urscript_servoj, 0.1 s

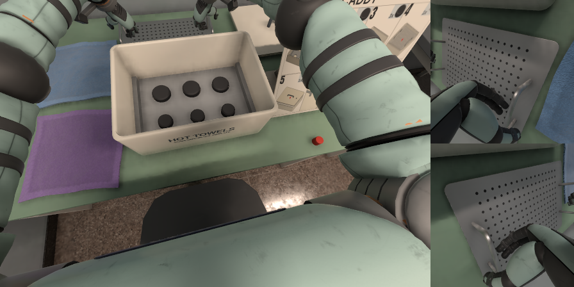R joints 105 25 -100 30 127 -63 -66, 766 -145 846, 52 -48 -71, 1 83 -56, 34, tips 13 15 104, 18 62 105, 4 61 105. L joints 93 26 -56 32 91 -78 -63, 765 167 845, 52 48 -71, 0 83 56, 34, tips 13 -16 105, 18 -62 106, 3 -62 105. Torso joints 155. Base. Camera 183 -15 1236, 29 -12 -95, -22 -97 6
servoj([1.8259, 0.4418, -1.7432, 0.5170, 2.2221, -1.0972, -1.1544]) # right
rq_move(148) # right
set_thumb([0.013, 0.015, 0.104]) # right
set_index([0.018, 0.062, 0.105]) # right
set_middle([0.004, 0.061, 0.105]) # right
servoj([1.6261, 0.4568, -0.9748, 0.5645, 1.5842, -1.3598, -1.0911]) # left
rq_move(149) # left
set_thumb([0.013, -0.016, 0.105]) # left
set_index([0.018, -0.062, 0.106]) # left
set_middle([0.003, -0.062, 0.105]) # left
set_torso([0.155])
set_base([0.000, 0.000, 0.0000])

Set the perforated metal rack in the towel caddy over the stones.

rq_move(173) # right
set_thumb([0.013, 0.019, 0.104]) # right
set_index([0.018, 0.057, 0.105]) # right
set_middle([0.004, 0.056, 0.105]) # right
servoj([1.6252, 0.4586, -0.9750, 0.5673, 1.5842, -1.3605, -1.0900]) # left
rq_move(177) # left
set_thumb([0.013, -0.021, 0.105]) # left
set_index([0.018, -0.056, 0.106]) # left
set_middle([0.003, -0.057, 0.105]) # left
